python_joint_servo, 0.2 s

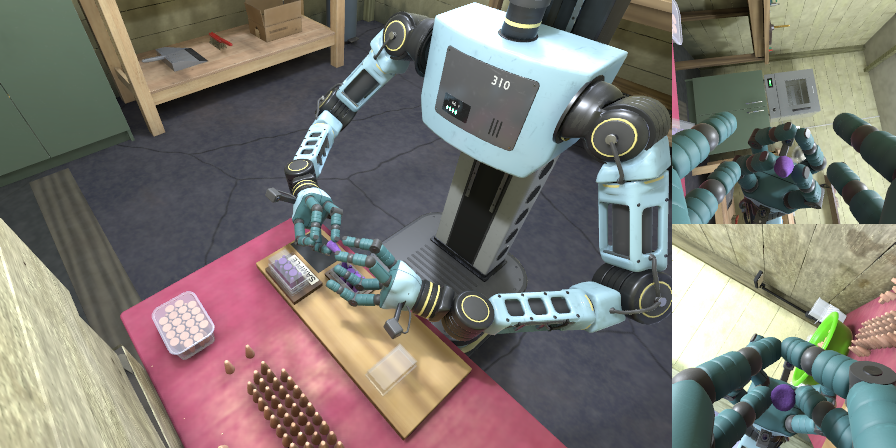R joints 18 35 -38 105 139 -25 54, 504 -3 196, 43 89 17, 50 -8 -86, 0, tips 19 -8 130, 19 5 130, -19 14 131, -19 -15 131. L joints 9 38 -28 107 137 -27 77, 506 55 187, 50 -85 16, -17 9 98, 60, tips 19 38 131, 19 -37 131, -19 -38 131, -19 38 131. Torso joints 437. Base. Camera 760 349 710, -43 -52 -73, -78 63 0
right.servo_j([0.310, 0.615, -0.664, 1.830, 2.431, -0.431, 0.938])
right.gripper.move(0.000)
right.move_thumb(0.019, -0.008, 0.130)
right.move_index(0.019, 0.005, 0.130)
right.move_middle(-0.019, 0.014, 0.131)
right.move_ring(-0.019, -0.015, 0.131)
left.servo_j([0.153, 0.656, -0.487, 1.875, 2.396, -0.478, 1.352])
left.gripper.move(0.060)
left.move_thumb(0.019, 0.038, 0.131)
left.move_index(0.019, -0.037, 0.131)
left.move_middle(-0.019, -0.038, 0.131)
left.move_ring(-0.019, 0.038, 0.131)
torso.move(0.437)
base.move(0.000, 0.000, 0.000)

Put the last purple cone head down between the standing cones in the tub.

right.servo_j([0.311, 0.615, -0.664, 1.830, 2.431, -0.430, 0.939])
right.move_thumb(0.019, -0.006, 0.129)
right.move_index(0.019, 0.002, 0.129)
right.move_middle(-0.019, 0.010, 0.129)
right.move_ring(-0.019, -0.011, 0.130)
left.servo_j([0.127, 0.687, -0.442, 1.871, 2.416, -0.519, 1.347])
left.move_thumb(0.019, 0.038, 0.132)
left.move_index(0.019, -0.038, 0.131)
